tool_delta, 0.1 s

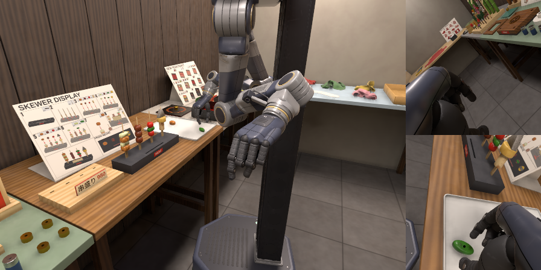R -1 439 1225, 10 98 -14, -81 0 -58, 19, tips 15 23 124, 15 71 126, 6 44 74, -10 40 65, -21 39 59. L 79 284 461, -24 94 -25, 66 35 67, 25, tips 15 -19 124, 15 -75 126, 6 -44 74, -10 -41 66, -21 -39 59. Base. Camera 497, 0 39 92, 100 1 0

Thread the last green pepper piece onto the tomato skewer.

R498507515500500499499t500500500i500500500m500500500r500500500l500500499 L500500500500500500501t500500500i500500500m500500500r500500500l500500500 B500500500
